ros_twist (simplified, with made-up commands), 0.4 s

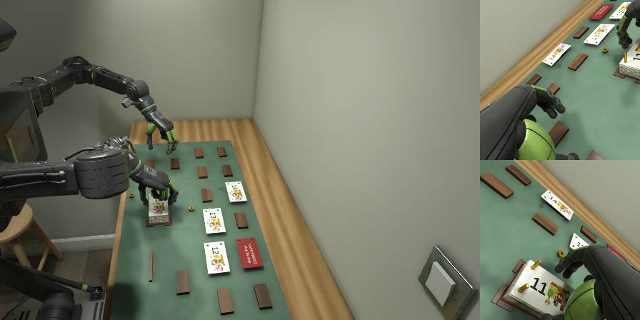R 430 -5 885, 1 -1 -100, 100 -1 1, 60, tips 15 9 124, 24 84 125, 6 84 125, -10 40 65, -21 40 57. L 439 249 923, -9 -18 -98, -89 45 0, 60, tips 15 -9 124, 24 -84 125, 6 -84 125, -10 -40 66, -21 -39 60. Base. Camera 482 -882 1587, 19 82 -53, 98 -19 6

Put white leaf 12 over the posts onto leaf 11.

right_twist: {linear: {x: 0.021, y: -0.029, z: 0.030}, angular: {x: 0.00, y: 0.00, z: 0.00}}
right_gripper: {position: 0.061}
right_thumb: {thumb_x: 0.000, thumb_y: 0.000, thumb_z: 0.000}
right_index: {index_x: 0.000, index_y: 0.000, index_z: 0.000}
right_middle: {middle_x: 0.000, middle_y: 0.000, middle_z: 0.000}
right_ring: {ring_x: 0.000, ring_y: 0.000, ring_z: 0.002}
right_little: {little_x: -0.001, little_y: 0.000, little_z: 0.004}
left_twist: {linear: {x: 0.000, y: 0.000, z: 0.000}, angular: {x: 0.00, y: 0.00, z: 0.00}}
left_gripper: {position: 0.060}
left_thumb: {thumb_x: 0.000, thumb_y: 0.000, thumb_z: 0.000}
left_index: {index_x: 0.000, index_y: 0.000, index_z: 0.000}
left_middle: {middle_x: 0.000, middle_y: 0.000, middle_z: 0.000}
left_ring: {ring_x: 0.000, ring_y: 0.000, ring_z: 0.000}
left_little: {little_x: 0.000, little_y: 0.000, little_z: 0.000}
cmd_vel: {linear: {x: 0.000, y: 0.000}, angular: {z: 0.000}}
